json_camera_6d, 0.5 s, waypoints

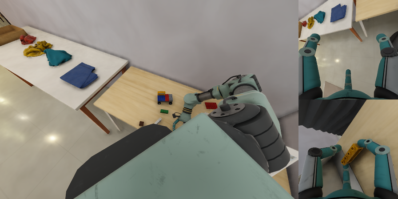R 216 234 708, -25 96 11, 21 -6 98, 55, tips 0 -28 144, 37 12 146, -37 12 146. L -565 184 188, -5 -23 97, 99 10 8, 142, tips 0 82 147, 71 -41 147, -71 -41 147. Base. Head -32 55. Camera 756, 0 -57 -82
{"right": {"position": [0.216, 0.234, 0.708], "rotation": [-0.947, -0.264, 0.184, 0.206, -0.060, 0.977], "gripper": 0.055, "thumb": [0.000, -0.028, 0.144], "index": [0.037, 0.012, 0.146], "middle": [-0.037, 0.012, 0.146]}, "left": {"position": [-0.565, 0.184, 0.188], "rotation": [0.116, -0.967, -0.225, 0.992, 0.100, 0.077], "gripper": 0.142, "thumb": [0.000, 0.082, 0.147], "index": [0.071, -0.041, 0.147], "middle": [-0.071, -0.041, 0.147]}, "base": [0.000, 0.000, 0.000], "head": [-0.558, 0.958]}

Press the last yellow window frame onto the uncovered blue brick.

{"right": {"position": [0.216, 0.212, 0.678], "rotation": [-0.947, -0.264, 0.183, 0.206, -0.060, 0.977], "gripper": 0.053, "thumb": [0.000, -0.038, 0.147], "index": [0.028, 0.023, 0.147], "middle": [-0.028, 0.023, 0.147]}, "left": {"position": [-0.565, 0.184, 0.188], "rotation": [0.117, -0.967, -0.226, 0.992, 0.101, 0.078], "gripper": 0.142, "thumb": [0.000, 0.082, 0.147], "index": [0.071, -0.041, 0.147], "middle": [-0.071, -0.041, 0.147]}, "base": [0.000, 0.000, 0.000], "head": [-0.558, 0.958]}
